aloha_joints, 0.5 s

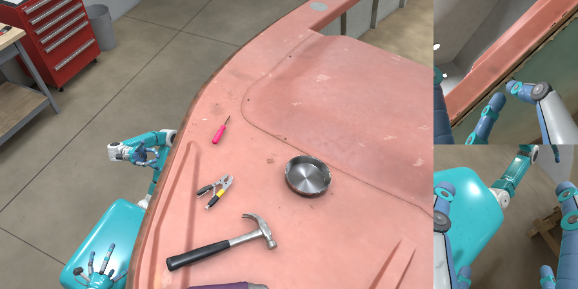R joints 109 59 -8 128 135 -60 118, 171 -66 1100, -25 90 -35, 97 22 -13, 126, tips 0 -73 123, 72 0 123, 0 72 123, -72 0 123. L joints 61 124 70 124 -84 102 -28, 142 304 1230, 95 3 30, 4 -100 -1, 6, tips 0 10 123, 94 0 110, 0 -9 123, -91 0 113. Torso joints 152. Camera 641 -200 2170, -26 56 -79, 91 42 0
[1.070, 2.167, 1.227, 2.161, -1.473, 1.773, -0.487, 0.04, 0.000, 0.010, 0.123, 0.094, 0.000, 0.110, 0.000, -0.009, 0.123, -0.091, 0.000, 0.113, 1.902, 1.031, -0.142, 2.227, 2.356, -1.047, 2.054, 1.00, 0.000, -0.073, 0.123, 0.072, 0.000, 0.123, 0.000, 0.072, 0.123, -0.072, 0.000, 0.123, 0.152]

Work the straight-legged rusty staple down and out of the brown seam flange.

[1.056, 2.123, 1.191, 2.238, -1.551, 1.776, -0.464, 0.05, 0.000, 0.010, 0.123, 0.097, 0.000, 0.108, 0.000, -0.009, 0.123, -0.095, 0.000, 0.109, 1.901, 1.031, -0.141, 2.227, 2.356, -1.047, 2.054, 1.00, 0.000, -0.073, 0.123, 0.072, 0.000, 0.123, 0.000, 0.072, 0.123, -0.072, 0.000, 0.123, 0.152]
